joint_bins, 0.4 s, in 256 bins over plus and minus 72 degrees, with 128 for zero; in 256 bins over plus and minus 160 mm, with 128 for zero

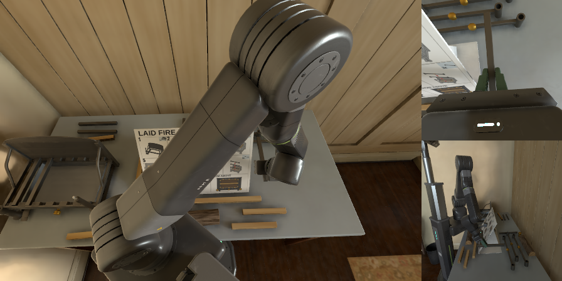R joints 114 50 95 55 32 -110, -77 -451 122, 31 -38 -87, -78 -63 -1, 15. Torso joints 520. Base. Camera -128 -58 809, 35 -43 -83, -78 -62 0

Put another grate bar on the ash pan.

126 107 130 109 140 154 0 128 128 128 128
